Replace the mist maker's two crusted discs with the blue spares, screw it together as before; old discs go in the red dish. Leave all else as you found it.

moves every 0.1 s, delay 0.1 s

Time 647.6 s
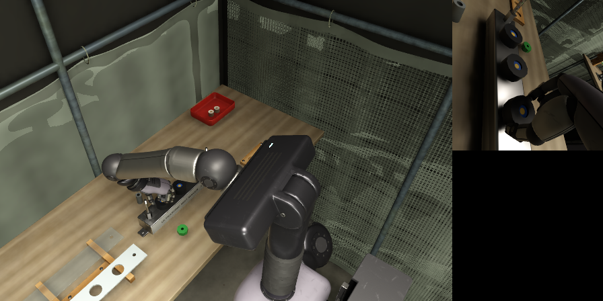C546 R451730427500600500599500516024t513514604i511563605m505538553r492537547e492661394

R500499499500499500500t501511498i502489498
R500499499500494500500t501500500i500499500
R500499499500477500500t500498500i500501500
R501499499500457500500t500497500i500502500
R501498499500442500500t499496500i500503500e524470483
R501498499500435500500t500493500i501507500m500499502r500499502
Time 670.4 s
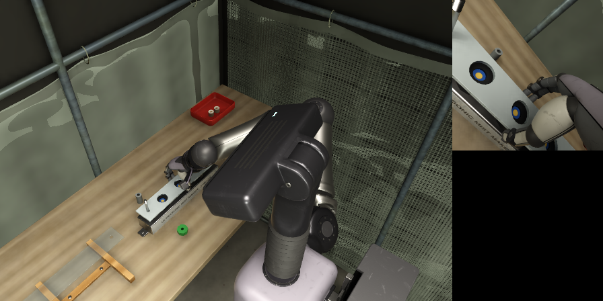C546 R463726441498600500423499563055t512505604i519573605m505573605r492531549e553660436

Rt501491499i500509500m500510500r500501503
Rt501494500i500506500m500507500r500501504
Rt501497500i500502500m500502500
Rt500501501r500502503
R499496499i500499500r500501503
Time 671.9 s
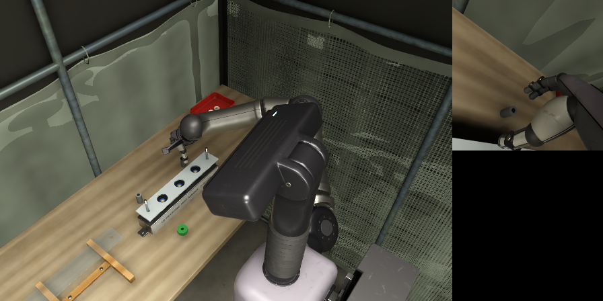C546 R462722469500600499459501591067t513500605i520579605m506579605r492534555e546658436

R500521516501511500500
R500515507501506500500
R500508502
hold
hold
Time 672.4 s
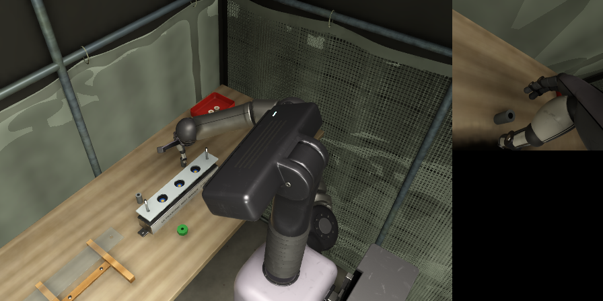C546 R462730475500600500472500596067t513500605i520579605m506579605r492534555e539660437

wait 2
Rt500499500m499498500
Rt500497500i498503500m499485496
Rt500493499i495507499m499465480
Rt500492499i494508499m500462467
Rt500493499i495506499m500475464
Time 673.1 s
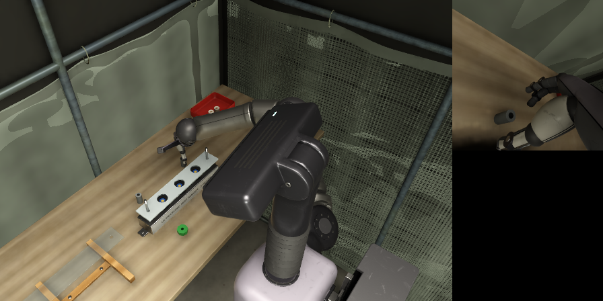C546 R462730475500600500472500596061t512495604i516584605m505553594r492534555e539660437

Ri498503499m500492478
Ri499501500m501497492
Rm500499495
Rt500501500i499498500
R500506499t500509501i499489501m500500497
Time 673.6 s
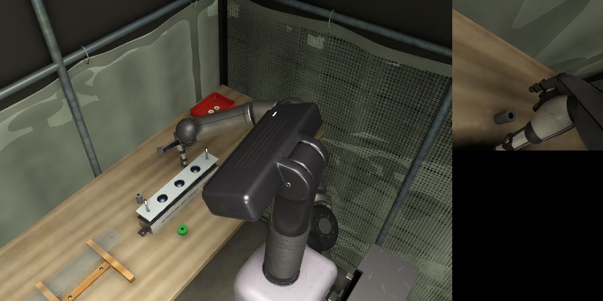C546 R462730475500600500472500596060t512490603i513589604m505536564r492534555e539660437

R501516499t500513501i500484501
R501522499t500515501i500486501
R501521499t500512500i500487500e498511504
R501515498t500512500i500489500e499508503
Rt500503500i500498500
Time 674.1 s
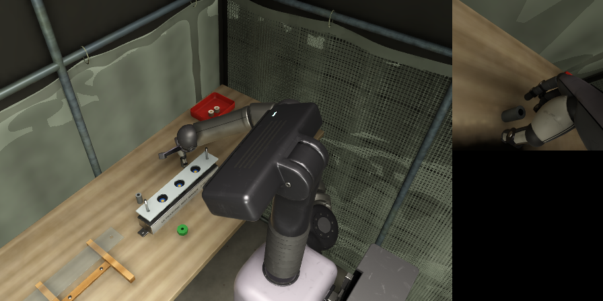C546 R462736475500600500472500596033t512507605i512568605m505537562r492534555e538662437

Rt501514498i501488498m500500499r500500499
Rt500503500i500498500m501500500r500501500
Rt500503500i500498500m500500501r500500501
Rt500499501m500500501r500500501
Rt500504500i500496500
hold
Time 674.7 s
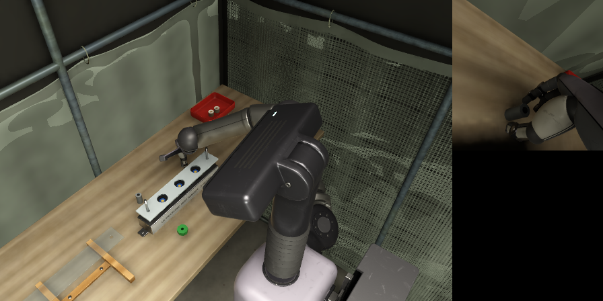C546 R463738475500600500472500596022t513515604i513562605m505536563r492534556e538663438

Rt500505500i500495500
Rt500505500i500496500
Ri500496500
Rt500504500i500495500
Rt500504500i500496500
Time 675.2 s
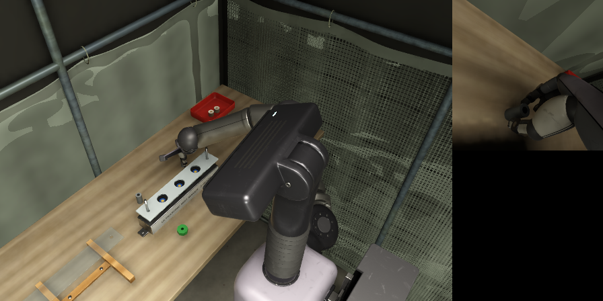C546 R463738475500600500472500596012t513522605i513556605m505536563r492534556e538663438

Rt499504500i500495500
Rt499505500i500495500
Rt500503499i500497499m500500499
Rt501507498i501494498m500500498r500500498
Rt501508497i501492497m500500497
